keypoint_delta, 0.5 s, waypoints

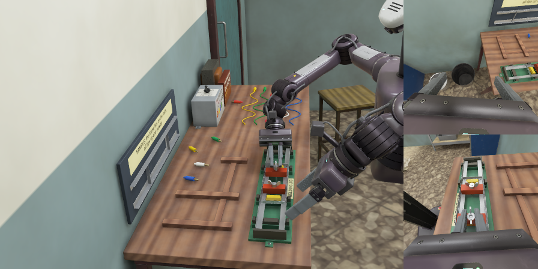R 185 781 1343, -10 63 -77, -99 0 13, 16. L 155 552 797, -65 73 20, 37 8 93, 110. Base. Camera 854, -4 44 90, 100 9 0

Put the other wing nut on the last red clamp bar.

R530500491424501513459501522 L500500500 B500500500
